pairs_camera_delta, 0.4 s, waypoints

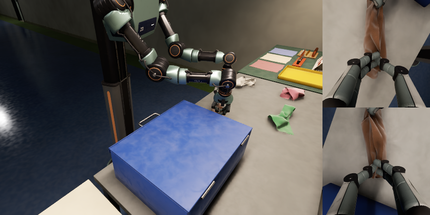R 312 22 1005, 9 62 78, 96 15 -24, 0, tips 0 -6 146, 12 1 147, -12 5 147. L 349 -50 1118, -16 96 24, -96 -20 18, 0, tips 0 5 146, 12 0 146, -12 -2 147. Base. Camera 1458, 0 -84 -54

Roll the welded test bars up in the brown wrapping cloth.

R: position x=+5 y=+4 z=+0 rotation rx=+0.2 ry=-0.2 rz=+0.4 thumb thumb_x=+0 thumb_y=+32 thumb_z=-21 index index_x=+0 index_y=-25 index_z=-15 middle middle_x=+0 middle_y=-25 middle_z=-14 | L: position x=+5 y=+4 z=+0 rotation rx=+0.2 ry=-0.2 rz=+0.4 grip=+1 thumb thumb_x=+0 thumb_y=-31 thumb_z=-21 index index_x=+0 index_y=+24 index_z=-15 middle middle_x=+0 middle_y=+26 middle_z=-16 | base forward=+3 left=+0 turn_left=+0.0
